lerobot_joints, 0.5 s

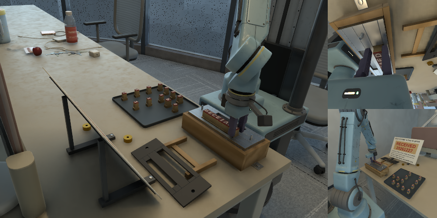R joints -26 25 12 113 -20 50 119, 427 262 830, -1 0 -100, 100 -1 -1, 25. Torso joints 370. Camera 931 608 1211, -54 -69 -49, -80 59 5
{"j1.pos": -26.0, "j2.pos": 25.2, "j3.pos": 12.1, "j4.pos": 112.7, "j5.pos": -20.3, "j6.pos": 50.4, "j7.pos": 119.5, "grip.pos": 35, "t1.pos": 370.4}

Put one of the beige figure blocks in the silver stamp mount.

{"j1.pos": -22.6, "j2.pos": 19.8, "j3.pos": 12.2, "j4.pos": 112.5, "j5.pos": -20.2, "j6.pos": 56.8, "j7.pos": 113.0, "grip.pos": 35, "t1.pos": 370.5}
